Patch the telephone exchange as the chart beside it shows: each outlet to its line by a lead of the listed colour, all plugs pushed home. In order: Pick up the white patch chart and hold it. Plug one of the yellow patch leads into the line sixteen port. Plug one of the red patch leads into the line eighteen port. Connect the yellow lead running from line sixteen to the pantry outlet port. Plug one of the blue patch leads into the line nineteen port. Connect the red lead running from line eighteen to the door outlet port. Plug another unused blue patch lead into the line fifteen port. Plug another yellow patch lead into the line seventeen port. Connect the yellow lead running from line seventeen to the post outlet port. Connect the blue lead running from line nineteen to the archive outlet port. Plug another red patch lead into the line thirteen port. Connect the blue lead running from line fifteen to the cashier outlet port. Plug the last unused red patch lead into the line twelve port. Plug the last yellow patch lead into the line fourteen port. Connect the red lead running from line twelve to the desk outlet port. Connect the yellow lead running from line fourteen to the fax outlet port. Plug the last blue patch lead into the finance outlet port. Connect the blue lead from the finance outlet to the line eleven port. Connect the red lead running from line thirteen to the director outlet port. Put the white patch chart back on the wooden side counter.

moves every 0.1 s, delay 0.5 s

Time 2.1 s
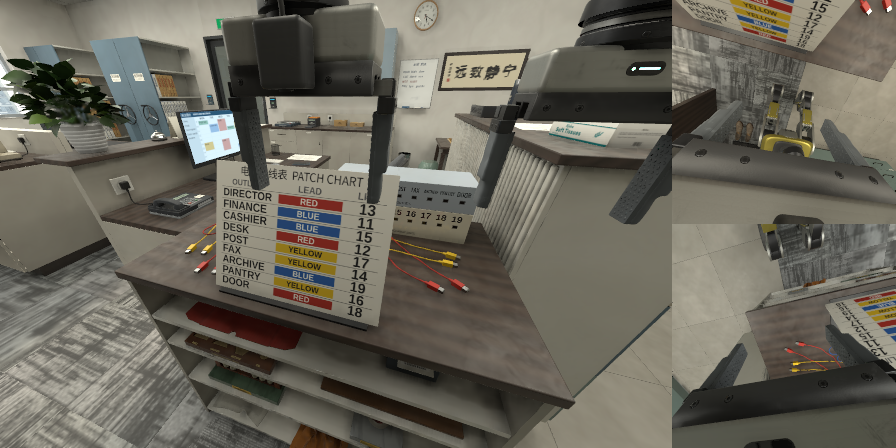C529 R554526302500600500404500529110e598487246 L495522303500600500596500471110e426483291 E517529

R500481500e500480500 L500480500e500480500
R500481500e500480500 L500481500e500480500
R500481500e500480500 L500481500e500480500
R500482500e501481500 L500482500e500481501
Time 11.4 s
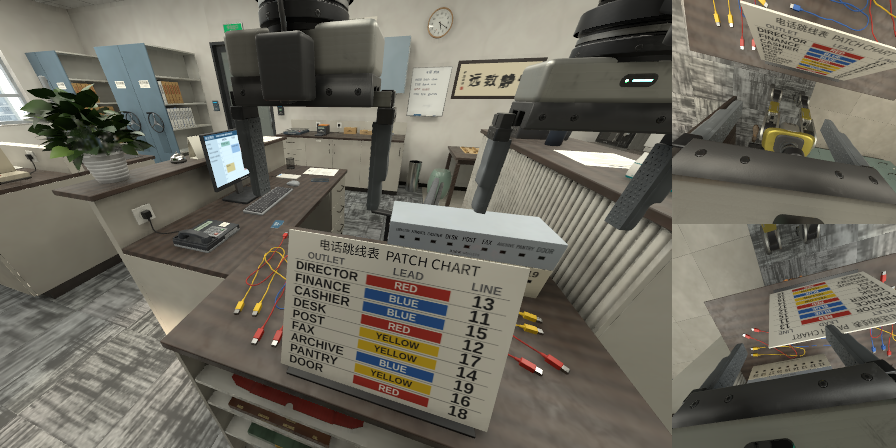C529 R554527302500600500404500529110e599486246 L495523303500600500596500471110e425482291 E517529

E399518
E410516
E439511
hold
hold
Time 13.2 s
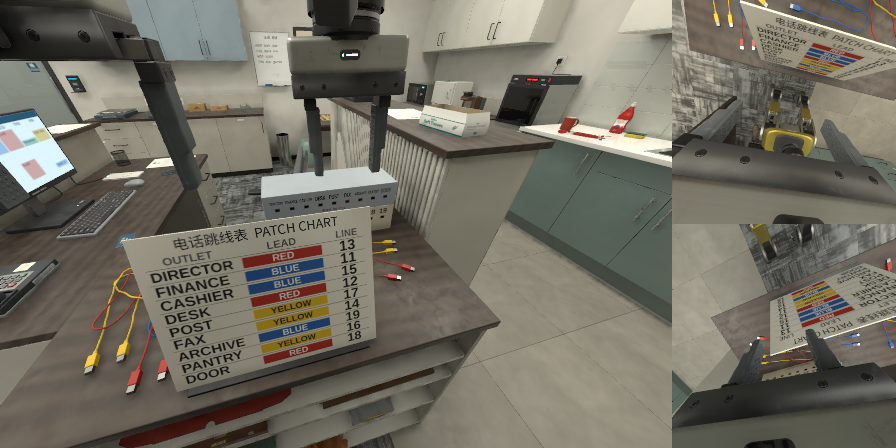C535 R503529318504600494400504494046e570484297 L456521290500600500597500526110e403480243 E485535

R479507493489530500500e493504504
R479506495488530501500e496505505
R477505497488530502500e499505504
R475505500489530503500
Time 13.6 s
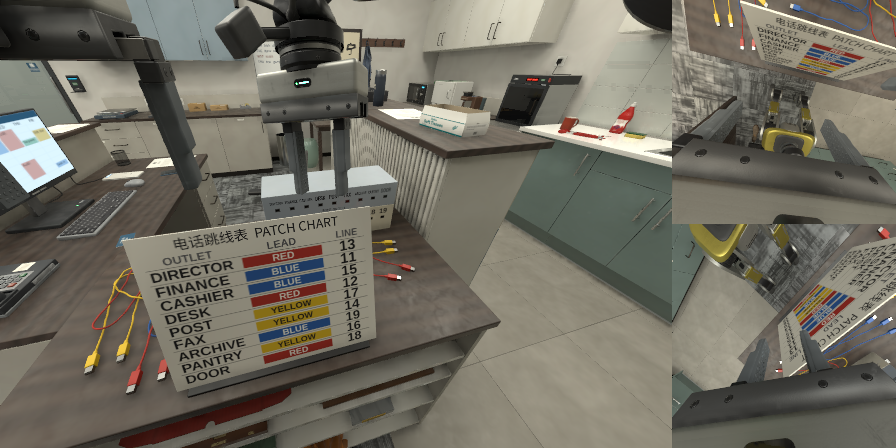C535 R495534314505597477408514537044e560483298 L456521290500600500597500526110e403480243 E485535

R473505505490530505500
R470509515491529506500
R469513525492526506500
R476515534495516504500e483516512
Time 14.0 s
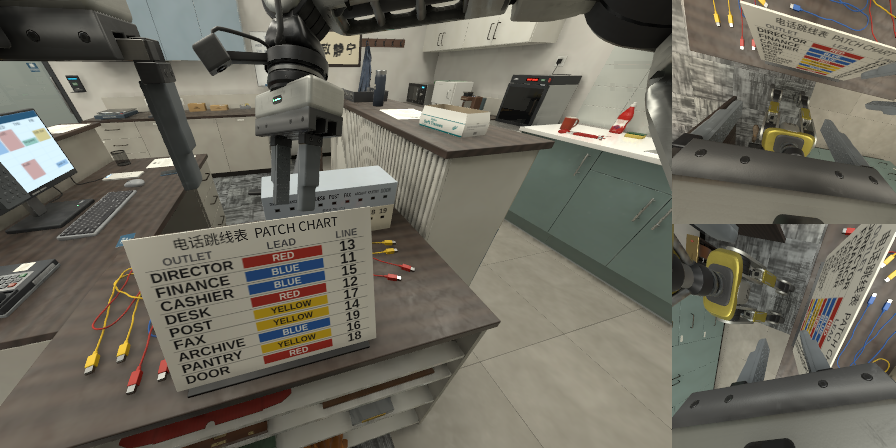C535 R486537311490591460434524571044e556485300 L456521290500600500597500526110e403480243 E485535

R485515539
R492511530
R497507518
R499503508501500500500
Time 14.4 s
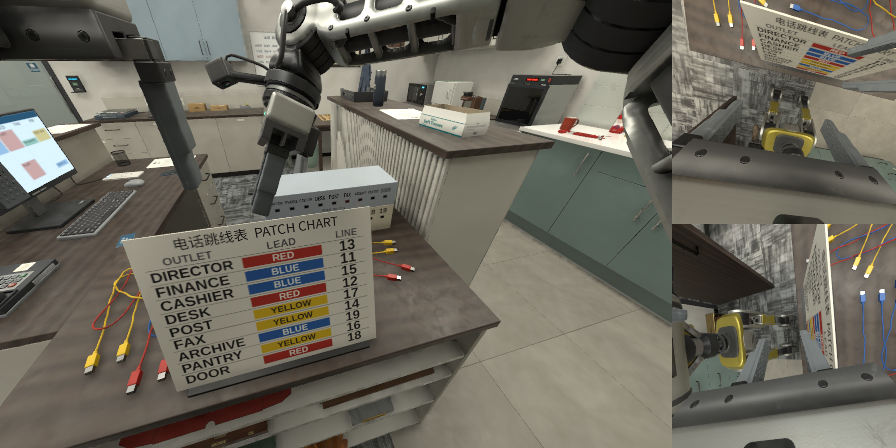C535 R473541316465583457468533589044e555488303 L456521290500600500597500526110e403480243 E485535

R499501503
R499500502
R500500501
hold
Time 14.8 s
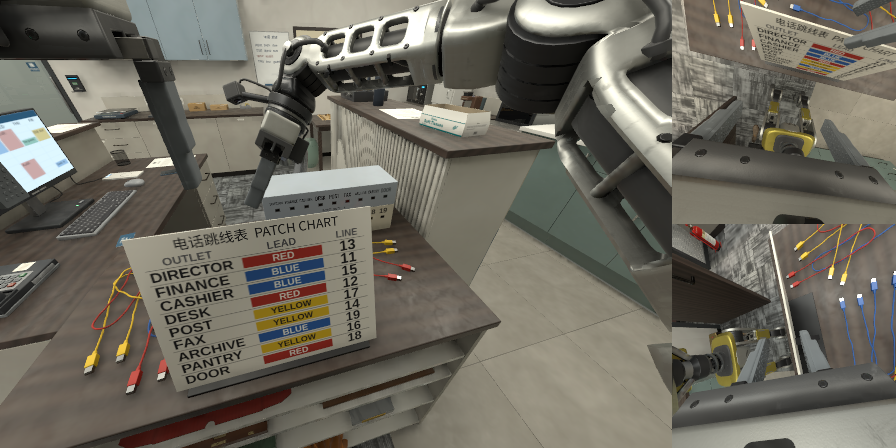C535 R467546330459581458476535591044e547496308 L456521290500600500597500526110e403480243 E485535

hold
R500505498
R500511497
R500518495
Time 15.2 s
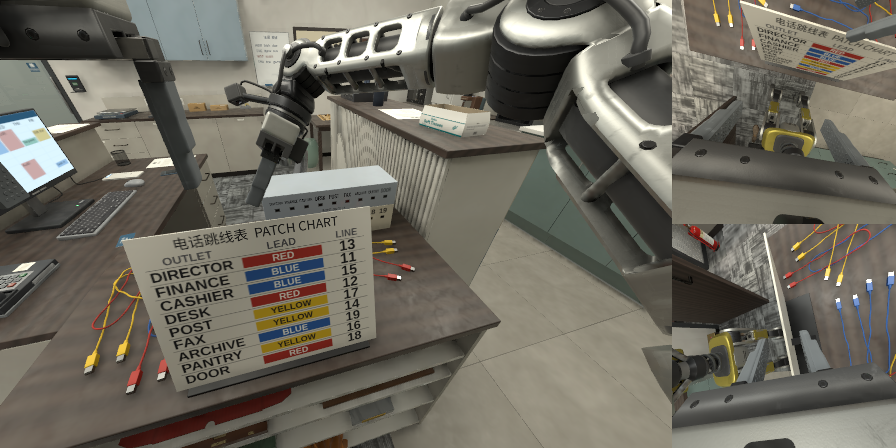C535 R467546331459581458476534591044e545498309 L456521290500600500597500526110e403480243 E485535

R500524492
R500527491
R499526491e502504502
R499520493e500502501
R500513495
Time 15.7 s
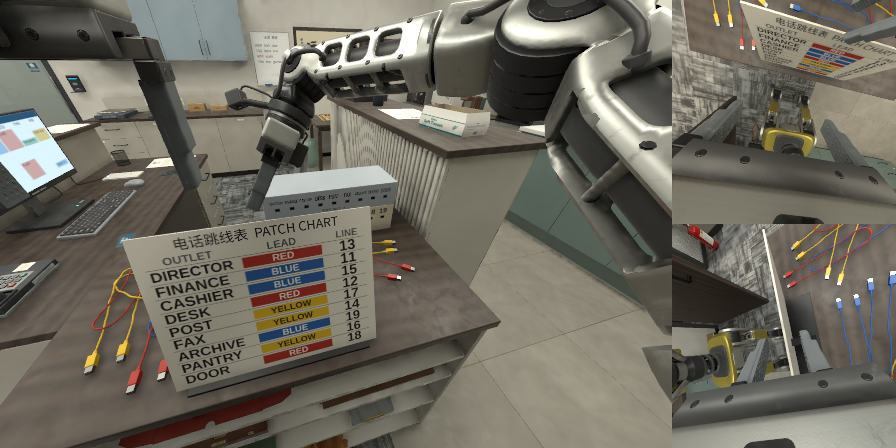C535 R467549331459581459476534591044e546498310 L456521290500600500597500526110e403480243 E485535

hold
R500502500
hold
R499500500500500500460
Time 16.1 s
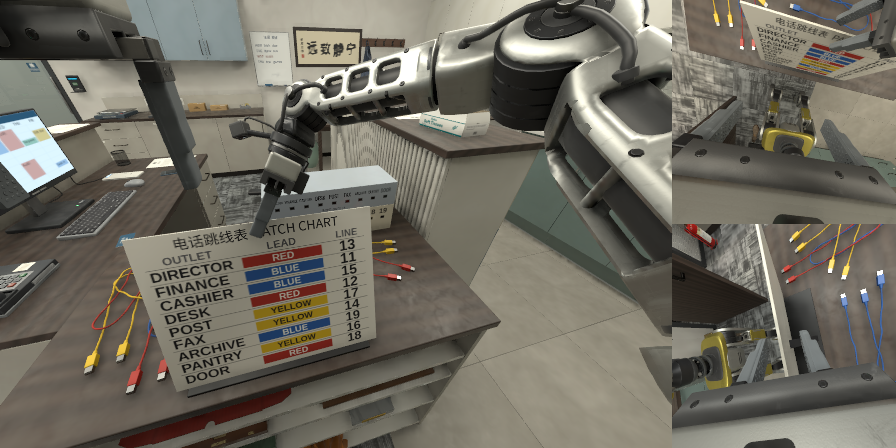C535 R466560327459581458476534591044e548500311 L456521290500600500597500526110e403480243 E485535

R500499500500500500460
R500500500500500500460
R500500500500500500488
hold
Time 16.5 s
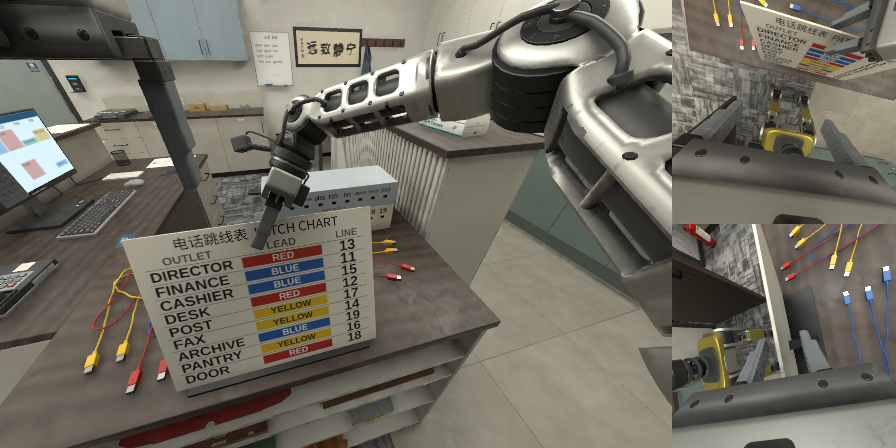C535 R466563326459581459476534591044e548501311 L456521290500600500597500526110e403480243 E485535

hold
hold
hold
hold
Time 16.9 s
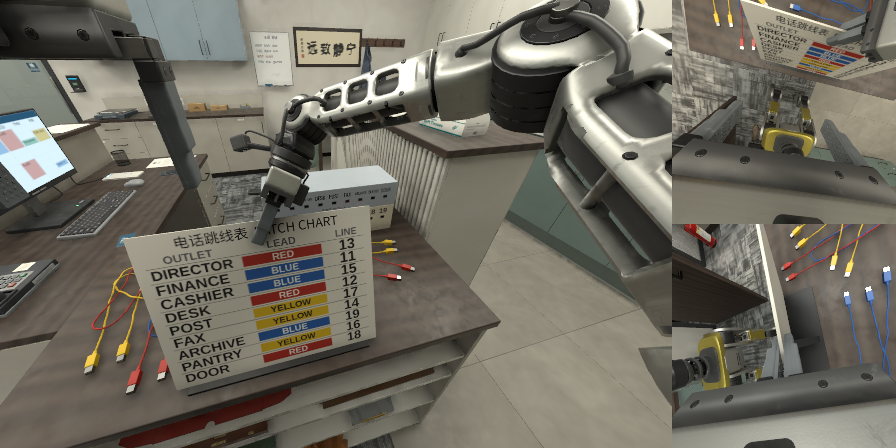C535 R466563326459581459476534591004e548501311 L456521290500600500597500526110e403480243 E485535

hold
R500494500
R500485500
R500473500
R502466500
R507466502
R513470504
R521479505499503500500e517489494
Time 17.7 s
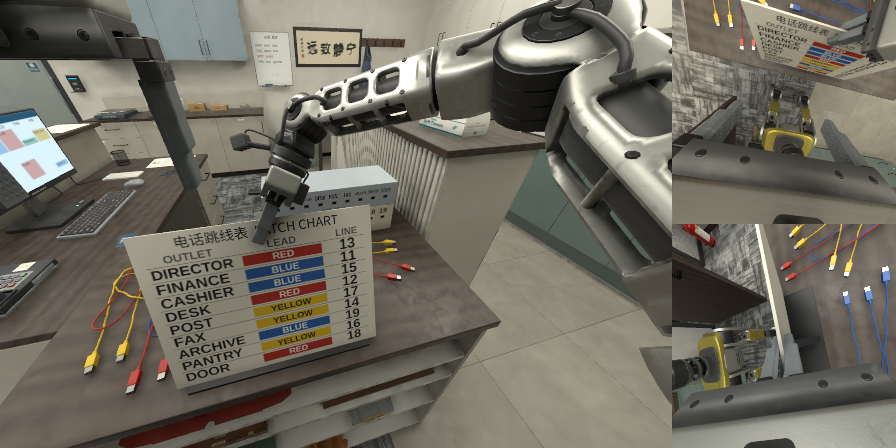C535 R466562326459582459476534591004e548501311 L456521290500600499597500526110e403480243 E485535

R527487506499506500500e527493496
R535494509499508500500e537500498
R541498511499509500500e542503496
R545500511499510500500e545508495
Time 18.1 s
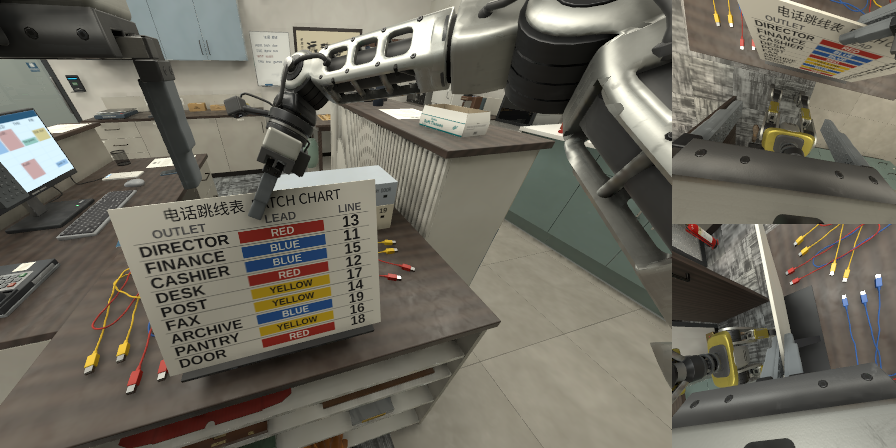C535 R469549326459582459476534591004e550496309 L456521290500600500597500526110e403480243 E485535

R545500511499510500500
R545499512499511500500e542511491
R546499512499511500500e542514489
R546500512499511501500
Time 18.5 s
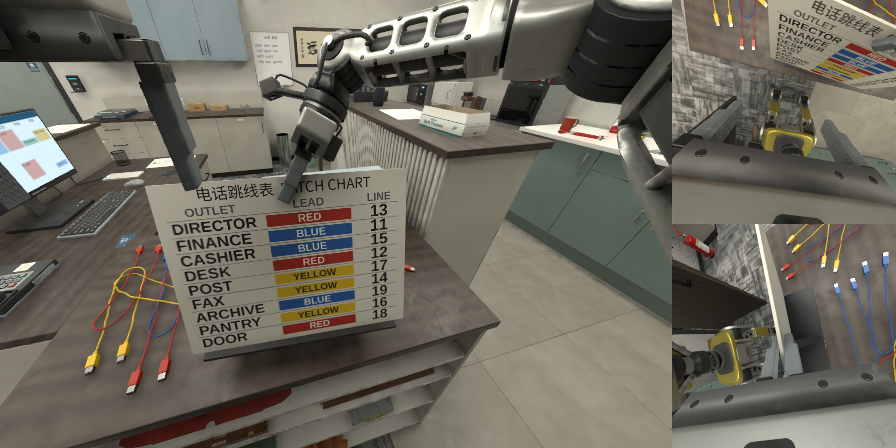C535 R482545330455582463485534593004e561494307 L456521290500600500597500526110e403480243 E485535

R546500511499511501500e536517487
R546500511499511500500
R546500512499510500500
R546499512499510501500e526519487
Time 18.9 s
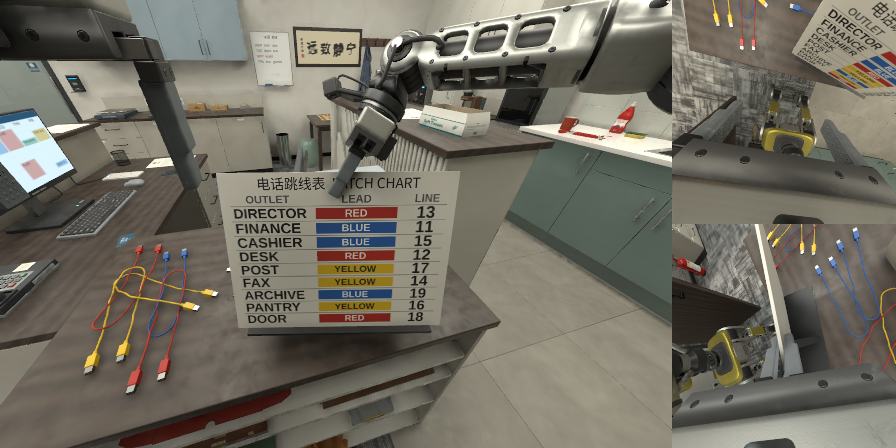C535 R502545335450582472501533594004e581497303 L456521290500600500597500526110e403480243 E485535

R546499512499509501500
R545500511499508501500
R541500510499507501500
R531499508499505500500
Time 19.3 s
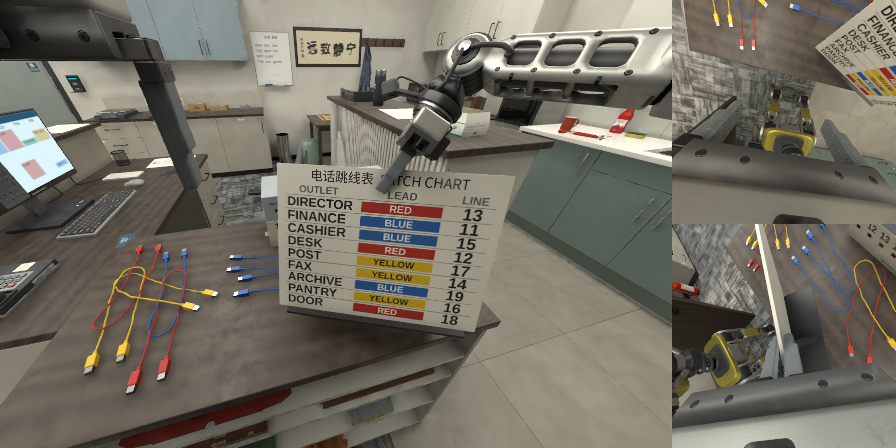C535 R522545341446582480517534593004e597504297 L456521290500600500597500526110e403480243 E485535

R520499505
R509498502500501501500
hold
hold
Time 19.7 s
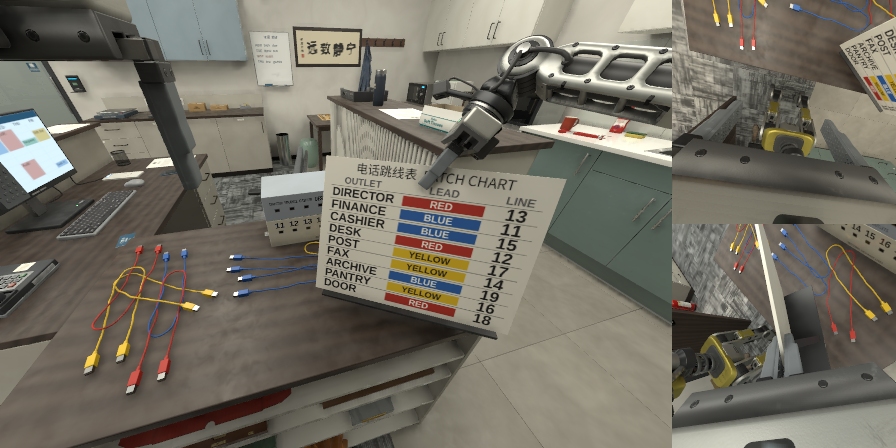C535 R543546346443582487529534590004e607511291 L456521290500600500597500526110e403480243 E485535

hold
hold
hold
hold
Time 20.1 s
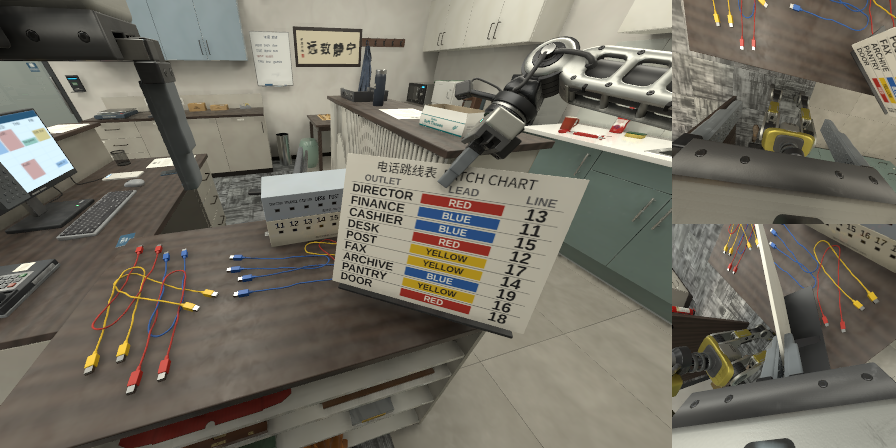C535 R551546348443581490532534588004e610514288 L456521290500600500597500526110e403480243 E485535

hold
R499498500
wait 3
B500500498
B500500492
B500500484
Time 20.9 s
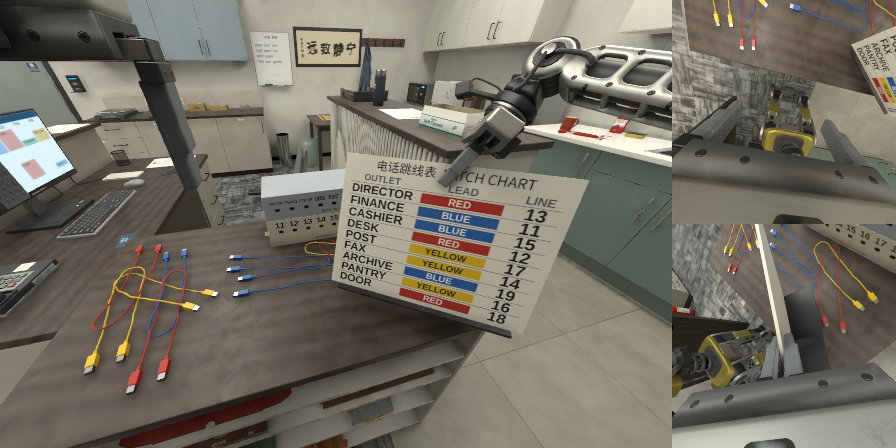C535 R550546348443581490532534588004e610514288 L456521290500600500597500526110e403480243 E485535

B500500476
R501499499 B500500467
B500500459
R502498499 L501500500 B500500452
B500500446
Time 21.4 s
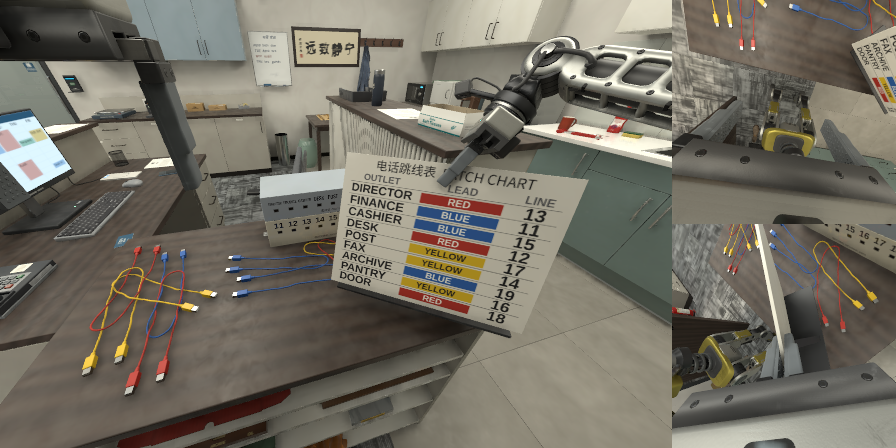C535 R550546348443581490532534588004e610514289 L456521290500600500597500526110e403480243 E485535

B500500440
B500500434
B500500429
R501499499498500500500 B500500426
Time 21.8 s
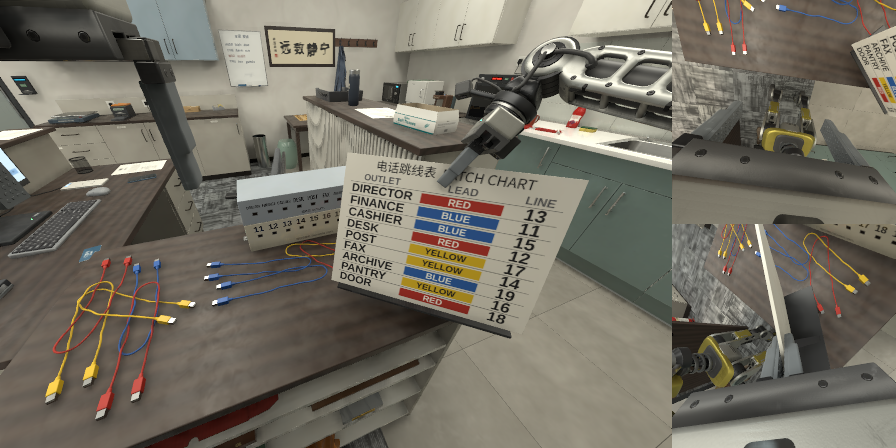C535 R550546348443581490532534588004e611514288 L456521290500600500597500526110e403480243 E485535

B500500423
B500500421
B500500419
B500500419
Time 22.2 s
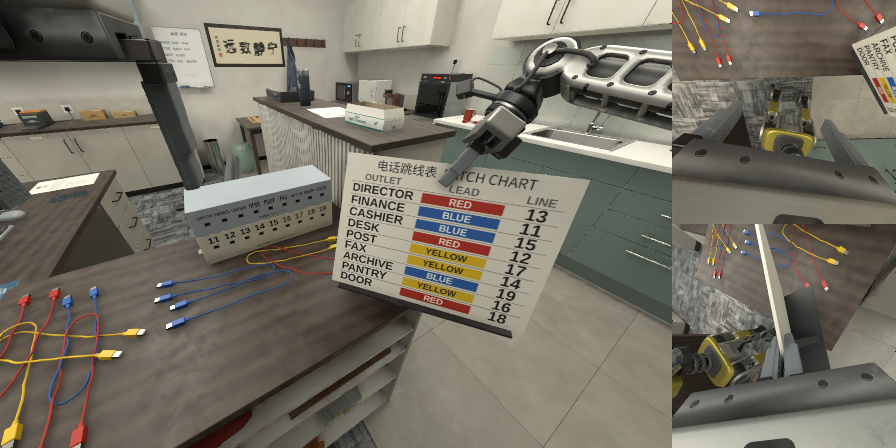C535 R551546348443581490532534588004e611514288 L456521290500600499597500526110e403480243 E485535

B500500420
B500500422
B500500424
B500500427
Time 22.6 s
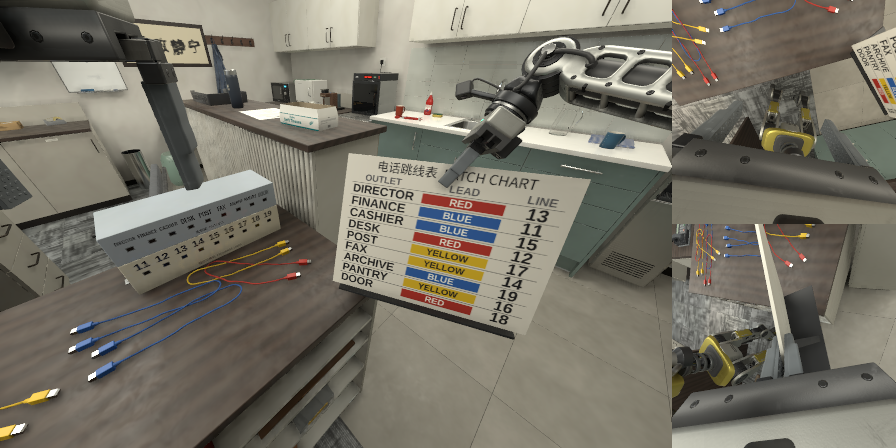C535 R551546348443582489532535588004e610514288 L456521290500600499597500526110e403480243 E485535

B500500431
R499498499 B500500437
B500500443
B500500449
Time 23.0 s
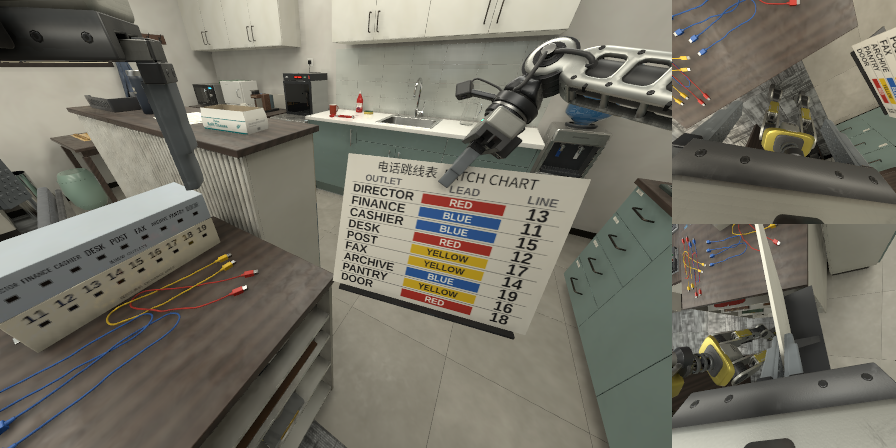C535 R551546348443582489532534588004e610514288 L456521290500600499597500526110e403480243 E485535

B500500455
B500500462
R499498500 B500500471
B500500479
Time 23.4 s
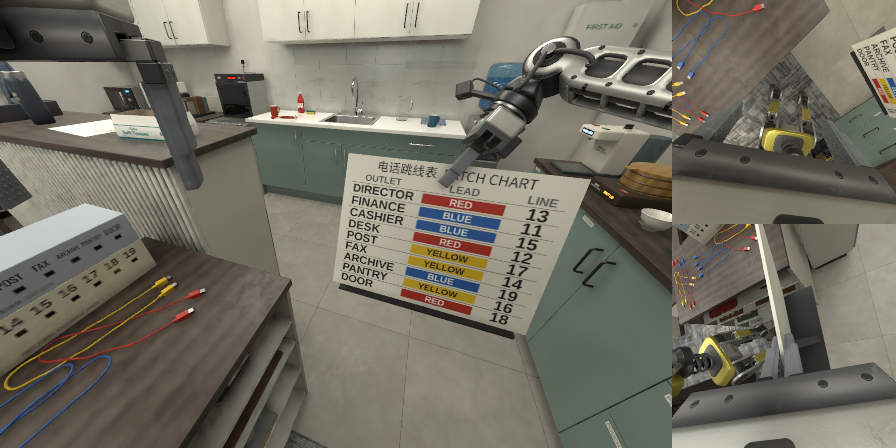C535 R551546348443582489532534588004e610514289 L456521290500600499597500526110e403480243 E485535

B500500487
R499499500 L499500499
hold
hold
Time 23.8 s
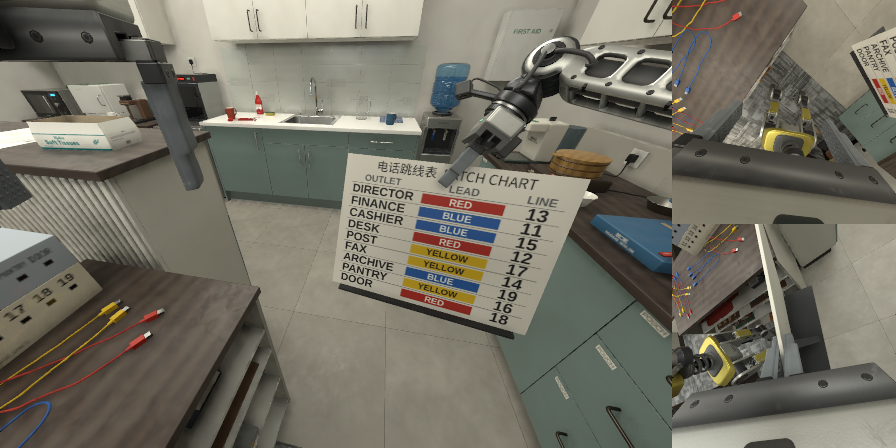C535 R551546348443582489532535588004e610514289 L456521290500600499597500526110e403480243 E485535

R500498499
hold
hold
hold
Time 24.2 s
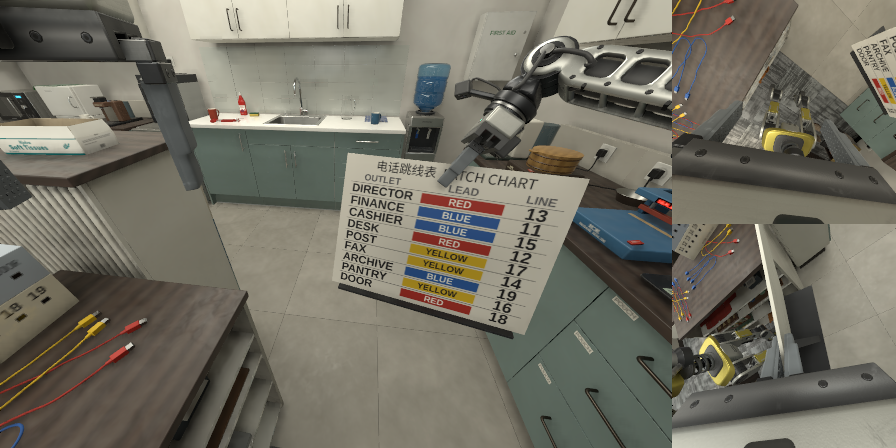C535 R550546348443581489532535588004e610514289 L456521290500600499597500526110e403480243 E485535

E503500
E518500
E545500
E578500
E608500
E631500
E645500
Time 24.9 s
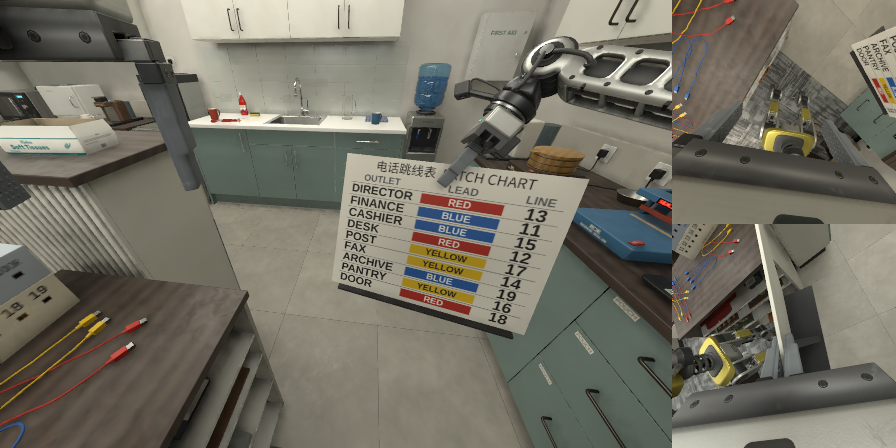C535 R550546348443582489533535588004e610514289 L456521290500600500597500525110e403480243 E485535

E647500
E637500
E616500
E586500
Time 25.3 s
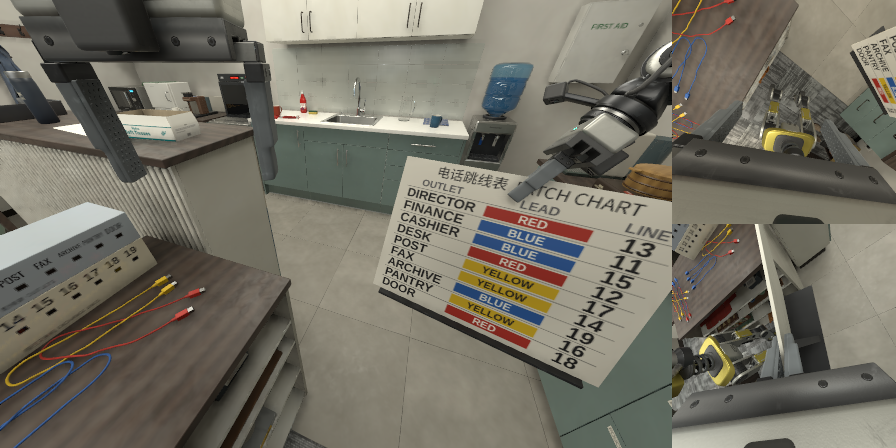C535 R582546329442581505556535575004e623514256 L475521300500600500600500497110e411480270 E501535

E551500
hold
hold
hold
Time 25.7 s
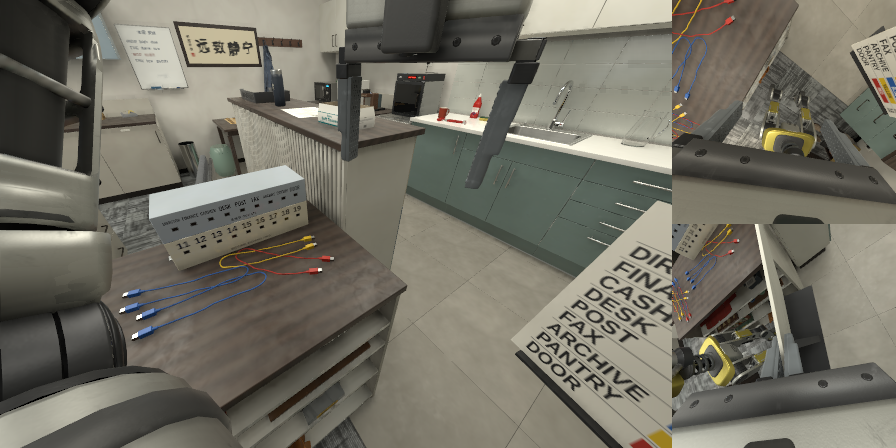C535 R626546262457581538590535528004e615514178 L522521301500600500579500439110e453480314 E537535

hold
hold
hold
L500506507500501500460
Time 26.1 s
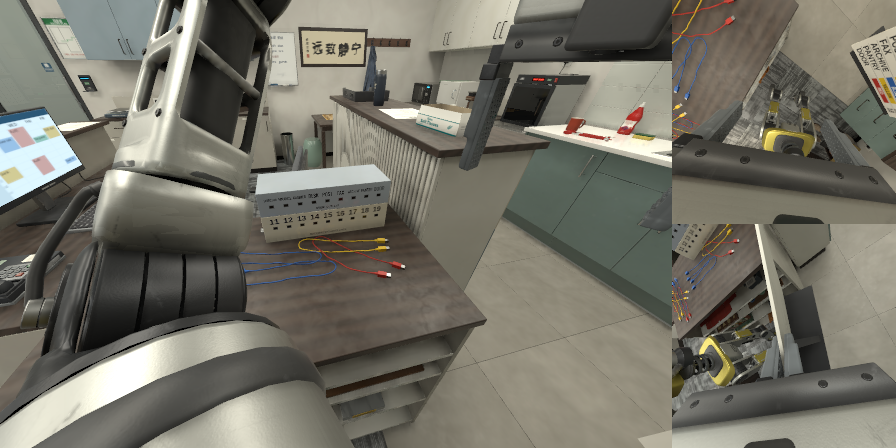C535 R630546224470581549594535500004e596514147 L543521291500600500558500418110e480480325 E555535

L500514516501502499460
L499522525501502498460
L500527532501503498460
L500531538502505498460
L501534541502506497480e485522519
